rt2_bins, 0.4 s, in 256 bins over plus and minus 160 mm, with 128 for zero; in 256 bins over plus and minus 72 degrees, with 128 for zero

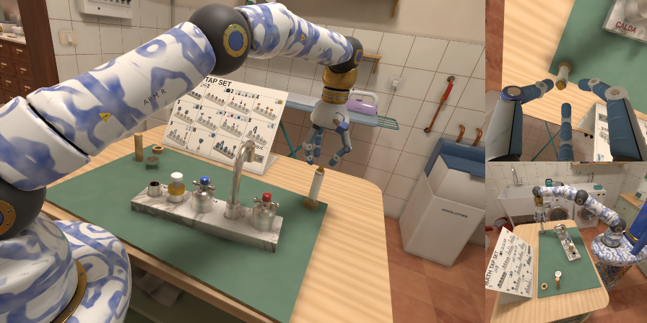R 626 -281 168, 4 -4 -100, 10 99 -3, 46, tips 0 -31 147, 26 15 147, -27 16 147. Base. Camera -48 -334 440, 84 33 -44, 42 -90 13

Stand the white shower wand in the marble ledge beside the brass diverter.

0 129 128 127 128 128 128 173 128 128 128 128 128 128 128 128 128 128 128 128
